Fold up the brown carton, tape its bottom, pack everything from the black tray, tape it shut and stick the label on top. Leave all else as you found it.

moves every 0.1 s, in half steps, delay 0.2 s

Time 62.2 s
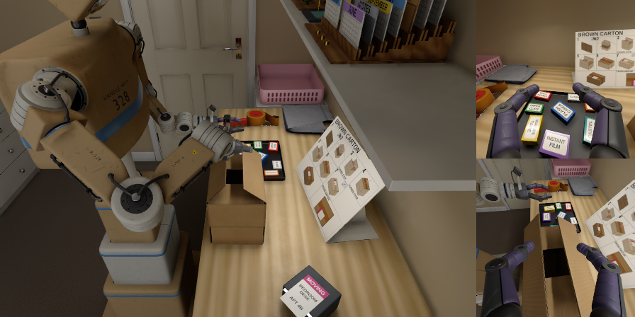C537 R492641446515562577598500481071t500456646i500543647e447607351 L497671534597517516516500401055t500536646i500465647e390641557

B499509500
B497518500
B495528500
B494536501
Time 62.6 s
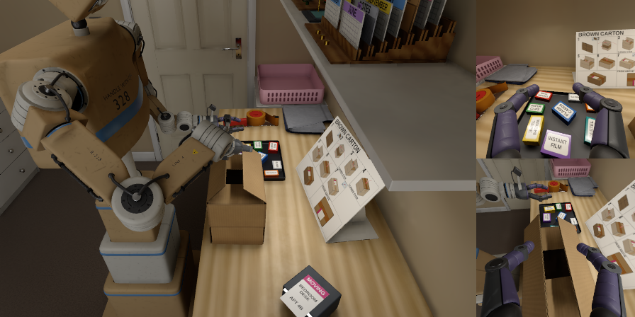C537 R492642448515561578598500481071t500456646i500543647e447607354 L496671536597517516516501401055t500536646i500465647e390641561

B493544501
B491552501
B490556500
B490559501
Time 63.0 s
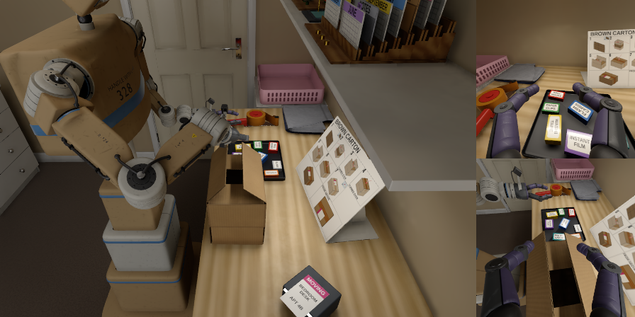C537 R489641467515562577598500481071t500456646i500543647e445607373 L493671556597518516516500401055t500536646i500465647e387641579

B490562501
B490564501
B490562501
B490558501
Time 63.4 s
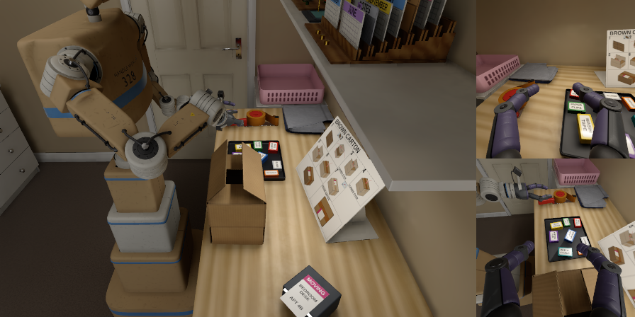C537 R485641493515562577598500481071t500456646i500543647e441607398 L489671581597517516516500401055t500536646i500465647e383641604

B491553500
B492546500
B493540501
L498496496 B495531501
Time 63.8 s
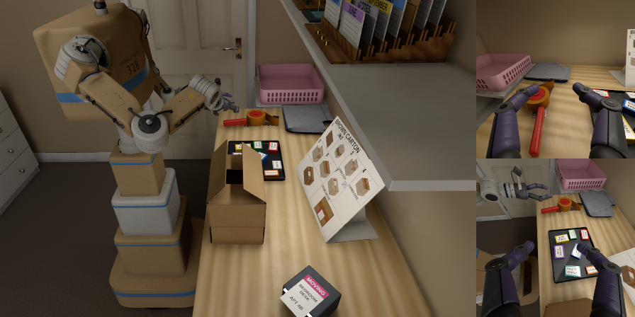C537 R481641516515562577598499482071t500456646i500543647e437607421 L486671604597517516516500401055t500536646i500465647e379641627

R498498496 B497522500
B498512500
hold
hold
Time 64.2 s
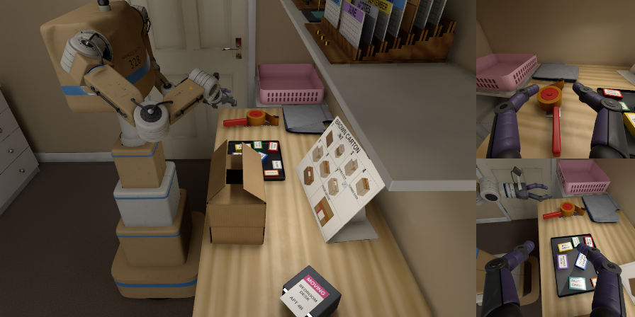C537 R480641526515562577598500482071t500456646i500543647e436607430 L484671615597518516516500401055t500536646i500465647e378641637

hold
hold
hold
R498500502 L498502500e494506492
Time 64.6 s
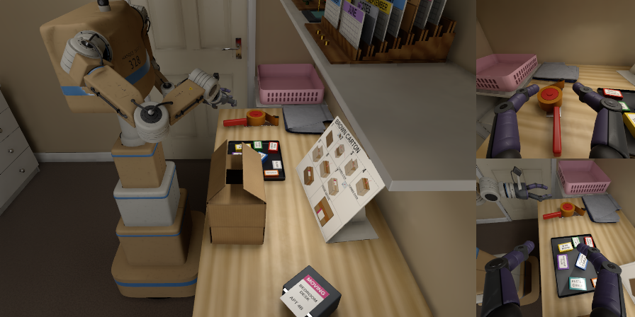C537 R480641526515562577598500482071t500456646i500543647e436607431 L484671614597517516516500401055t500536646i500465647e378641637

R498512500e498526508 L498512498e480522480
R496528498e498548512 L498526500e470540470
R496542498e496560512 L498540500e470550466
R498550500e496562512 L496552500e474550464
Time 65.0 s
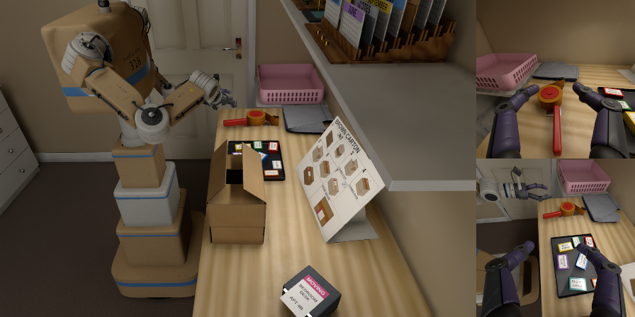C537 R480645526515562577598500482071t500456646i500543647e436612432 L484674614597518516517500401055t500536646i500465647e374646633

R498550500e496558510 L496550500e480548468
R498544502e498552508 L498544500e484546474
R498538500e500548506 L498536500e488544480
R498538500e500548506 L498538502e488544478
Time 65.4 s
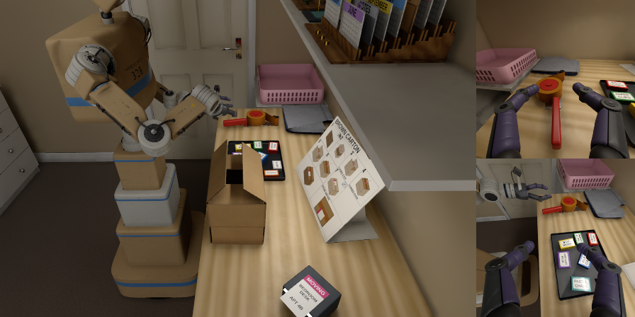C537 R480656526515562577598500482071t500456646i500543647e435625434 L484685614597517516516500401055t500536646i500465647e369656626

R498538500e500548506 L498538502e486544474
R498536500e502548508 L498536500e486544470
R498524500e504542508 L498524500e484542470
Re504526506 Le488526474
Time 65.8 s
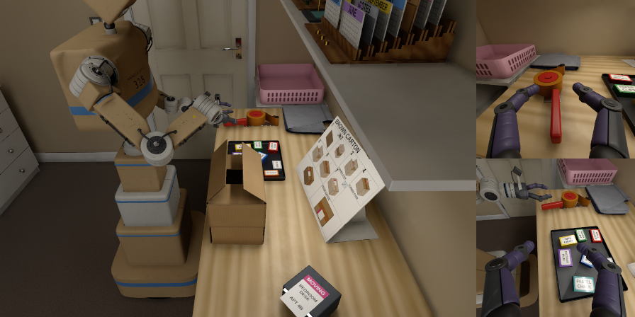C537 R480664526515562577598499482071t500456646i500543647e434635435 L484694614597518516516500401055t500536646i500465647e366665621

hold
hold
hold
L498500500
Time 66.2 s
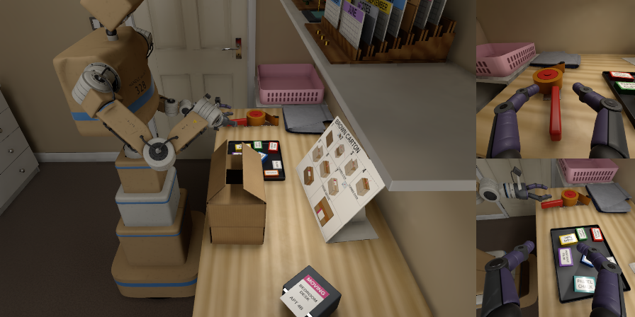C537 R480665526515561577598499482071t500456646i500543647e435638435 L484695614597518516516500401055t500536646i500465647e364668618

L500502500t500495500i500505500
L504512502500500496500
L510526504500500494500i500506499
L520548506502498490500t500489497i500517496
